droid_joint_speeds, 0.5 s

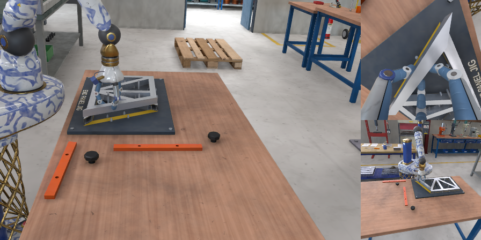R joints 89 21 33 135 -23 29 -105, 227 -271 74, 1 0 -100, 38 93 0, 32, tips 0 -21 147, 21 14 148, -21 14 148. Torso joints 576. Base. Camera -687 -1162 604, 76 49 -42, 56 -82 6

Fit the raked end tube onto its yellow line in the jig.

[0.01, 0.09, -0.02, -0.03, -0.01, -0.03, -0.02, 0.88, 0.000, 0.000, 0.000, 0.000, 0.000, 0.000, 0.000, 0.000, 0.000, 0.000, 0.000, 0.000, 0.000]
